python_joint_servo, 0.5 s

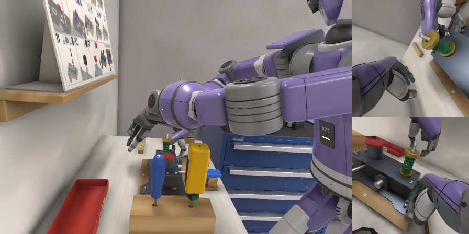R joints 84 75 -102 115 25 -26 79, 424 -258 11, -2 25 -97, 100 7 0, 0, tips 18 37 106, 19 51 108, 7 43 68, -10 41 60. L joints 98 -4 -95 61 64 -35 -24, 581 -206 99, 50 1 -87, -3 100 0, 20, tips 15 -29 125, 24 -64 126, 6 -64 125, -10 -40 66. Torso joints 453. Base. Camera 552 501 403, -16 -95 -26, -99 14 9
right.servo_j([1.468, 1.315, -1.783, 2.001, 0.435, -0.455, 1.374])
right.gripper.move(0.000)
right.move_thumb(0.018, 0.037, 0.106)
right.move_index(0.019, 0.051, 0.108)
right.move_middle(0.007, 0.043, 0.068)
right.move_ring(-0.010, 0.041, 0.060)
left.servo_j([1.708, -0.067, -1.652, 1.060, 1.109, -0.607, -0.417])
left.gripper.move(0.020)
left.move_thumb(0.015, -0.029, 0.125)
left.move_index(0.024, -0.064, 0.126)
left.move_middle(0.006, -0.064, 0.125)
left.move_ring(-0.010, -0.040, 0.066)
torso.move(0.453)
base.move(0.000, 0.000, 0.000)

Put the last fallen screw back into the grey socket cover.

right.servo_j([1.481, 1.330, -1.791, 1.997, 0.465, -0.440, 1.344])
right.move_thumb(0.018, 0.040, 0.105)
right.move_index(0.020, 0.047, 0.106)
right.move_middle(0.007, 0.044, 0.065)
right.move_ring(-0.010, 0.042, 0.058)
left.gripper.move(0.019)
left.move_thumb(0.015, -0.030, 0.125)
left.move_ring(-0.010, -0.040, 0.067)
